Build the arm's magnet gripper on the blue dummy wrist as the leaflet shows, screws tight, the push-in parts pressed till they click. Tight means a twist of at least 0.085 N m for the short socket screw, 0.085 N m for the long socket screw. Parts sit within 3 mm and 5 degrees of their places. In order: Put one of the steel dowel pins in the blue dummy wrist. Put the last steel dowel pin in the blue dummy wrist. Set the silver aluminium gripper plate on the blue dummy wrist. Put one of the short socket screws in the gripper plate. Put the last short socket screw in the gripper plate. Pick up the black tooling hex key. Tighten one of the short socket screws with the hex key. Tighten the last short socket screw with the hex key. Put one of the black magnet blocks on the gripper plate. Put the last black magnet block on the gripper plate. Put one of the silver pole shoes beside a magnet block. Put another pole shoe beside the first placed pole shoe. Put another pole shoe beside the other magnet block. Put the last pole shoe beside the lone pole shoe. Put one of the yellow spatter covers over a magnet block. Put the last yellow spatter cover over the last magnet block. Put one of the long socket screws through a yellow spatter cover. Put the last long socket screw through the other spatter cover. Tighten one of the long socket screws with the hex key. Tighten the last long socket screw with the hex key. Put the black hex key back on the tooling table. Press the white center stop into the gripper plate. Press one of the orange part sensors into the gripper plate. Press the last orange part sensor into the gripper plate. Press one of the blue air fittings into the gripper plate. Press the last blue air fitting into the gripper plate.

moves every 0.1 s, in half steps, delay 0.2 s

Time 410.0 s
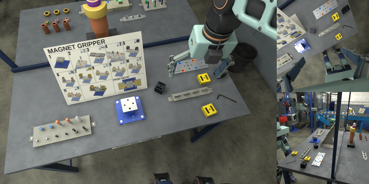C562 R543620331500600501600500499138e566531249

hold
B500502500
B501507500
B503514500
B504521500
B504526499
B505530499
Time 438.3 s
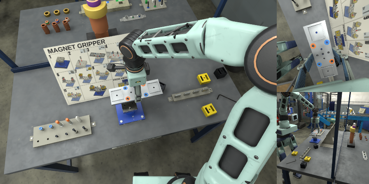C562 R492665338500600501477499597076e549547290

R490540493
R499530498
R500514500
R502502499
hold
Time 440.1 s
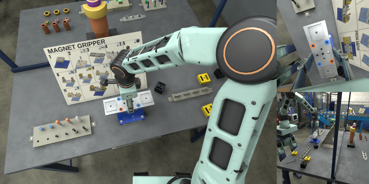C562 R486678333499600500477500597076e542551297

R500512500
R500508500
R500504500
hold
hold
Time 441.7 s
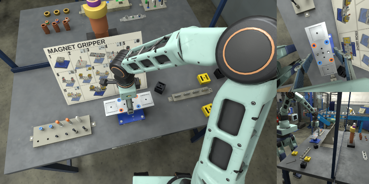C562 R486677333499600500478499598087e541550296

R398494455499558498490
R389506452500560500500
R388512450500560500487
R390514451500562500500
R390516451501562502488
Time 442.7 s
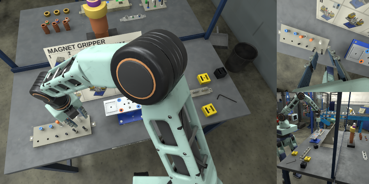C562 R431676311500600500572500569038e499555291

R406544459501552502496
R435554471501538502500
R465556486501520502500
R486548495
R497536500500502503500
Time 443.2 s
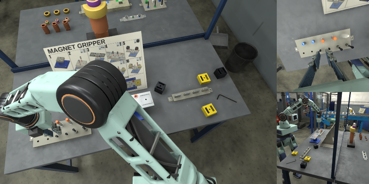C562 R406686300501600500596499527024e477568286

R501518502
hold
hold
hold
hold
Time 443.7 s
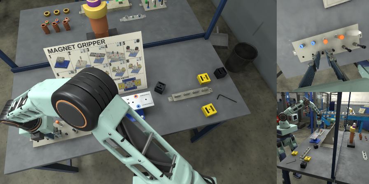C562 R404694300500600500597500523024e474573287

hold
hold
R500500500500500500476
hold
hold
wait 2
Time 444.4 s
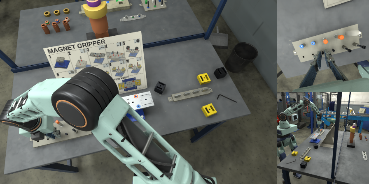C562 R404694300500600500597500523009e474573287

hold
hold
hold
R500480500
R503456500
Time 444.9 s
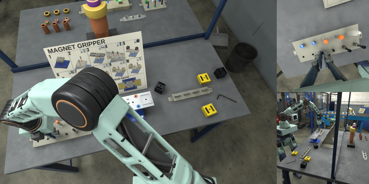C562 R404694300500600500597500523008e474573287

R520436508
R543430518
R569436531
R591450540
R600464543
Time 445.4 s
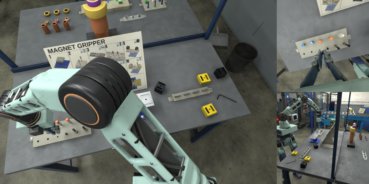C562 R411680302499600501597501523008e481564286

R606472547e579456507
R608476548e577462504
R607480546e570466498
R607480546
R604480545
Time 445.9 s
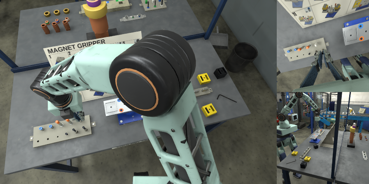C562 R440671314499600500597501523008e502550286

R604482545
R606482547
R608484548
R604490545
R599504545
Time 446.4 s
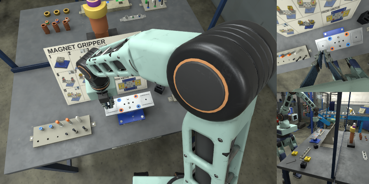C562 R469666326499600500597501523008e521541282

R586518537
R555530525
R521532509
R504522502
hold
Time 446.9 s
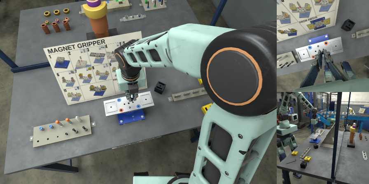C562 R491670335499600500597501523008e530540282

hold
hold
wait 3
R500504500
R501510502
R501512502
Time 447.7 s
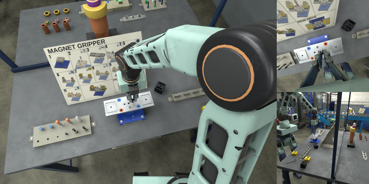C562 R491671335500600500597500523008e530541283

R500510500
R500506500
hold
hold
hold
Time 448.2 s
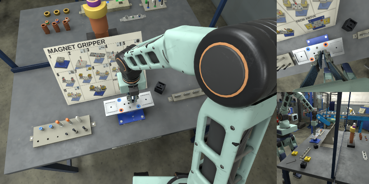C562 R491674335500600500597500523008e529542285

R499506498
R499510498
R500512500
R500510500
hold
hold
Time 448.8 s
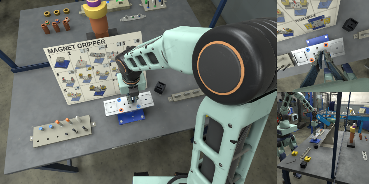C562 R491676335500600500597500523008e529543286

R500500500
hold
hold
R500502500
R500506500
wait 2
